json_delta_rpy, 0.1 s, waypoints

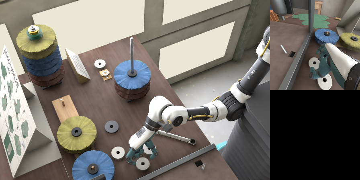R 592 -120 35, 7 50 -86, 99 -11 2, 36, tips 15 12 112, 15 82 113, 6 43 74, -10 40 66, -21 39 60. Base. Camera 852 365 1242, -25 -54 -81, -90 43 0

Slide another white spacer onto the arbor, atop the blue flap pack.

{"arm": {"position": {"x": 0.1, "y": 2.1, "z": -13.1}, "rotation": {"roll": -0.1, "pitch": 0.0, "yaw": -0.4}, "thumb": {"thumb_x": -0.3, "thumb_y": -0.2, "thumb_z": -0.9}, "index": {"index_x": 0.2, "index_y": -0.8, "index_z": 0.7}, "middle": {"middle_x": 0.0, "middle_y": 0.4, "middle_z": -0.4}, "ring": {"ring_x": 0.0, "ring_y": 0.0, "ring_z": -0.1}, "little": {"little_x": 0.2, "little_y": 0.0, "little_z": 0.1}}, "base": {"forward": 0.0, "left": -0.2, "turn_left": 0.0}}
